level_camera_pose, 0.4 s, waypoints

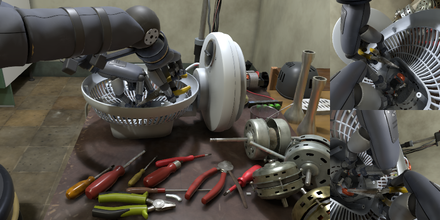R 24 307 672, 44 90 1, -5 1 100, 0, tips 16 40 120, 22 52 121, 6 58 121, -10 43 56, -22 41 51. L -56 347 695, 28 96 4, -96 28 -1, 2, tips 14 -35 124, 23 -46 124, 6 -57 123, -10 -43 56, -22 -42 51. Camera 396, 1 45 89, 100 -2 0
R506577418544590501495501600000t500500500i500500500m500500500r500500500l500500500 L486587424528596504404528499002t500500500i500500500m500500500r500500500l500500500

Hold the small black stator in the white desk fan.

Rt502517494i499492499m499491498r500500501 L486590424525597505403525499000t502487496i499502499m500504499l501502502
